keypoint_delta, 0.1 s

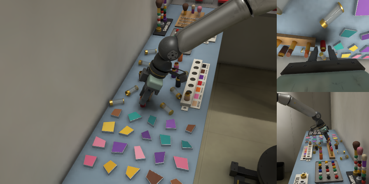R -6 648 741, -41 91 2, -6 0 -100, 34. Base. Camera 689, -2 64 77, 100 3 0

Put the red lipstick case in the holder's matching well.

R500501500498500466502500534 B500500500
